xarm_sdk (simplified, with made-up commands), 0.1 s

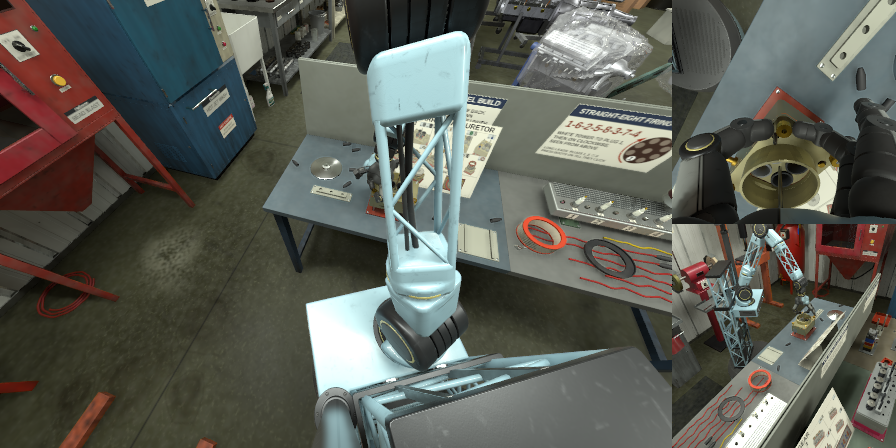R 557 -88 940, 5 2 -100, 99 9 6, 21, tips 0 -24 157, 30 99 175, 0 20 160, -30 98 175. Base. Camera 9 188 1614, 54 -12 -83, -22 -98 0
arm.set_servo_cartesian([557.2, -87.8, 940.1, 176.8, -0.9, 95.1])
arm.set_gripper_position(119)
arm.move_thumb(0.0, -24.4, 157.1)
arm.move_index(30.3, 99.3, 174.9)
arm.move_middle(0.0, 20.3, 160.2)
arm.move_ring(-30.3, 98.5, 175.2)
base.move(0.0, 0.0, 0.0)

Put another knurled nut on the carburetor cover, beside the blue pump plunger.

arm.set_servo_cartesian([557.3, -87.8, 940.6, 176.8, -0.6, 94.8])
arm.set_gripper_position(123)
arm.move_index(30.3, 108.8, 168.9)
arm.move_middle(0.0, 21.5, 160.2)
arm.move_ring(-30.3, 108.5, 169.2)
base.move(-0.2, 0.0, 0.0)
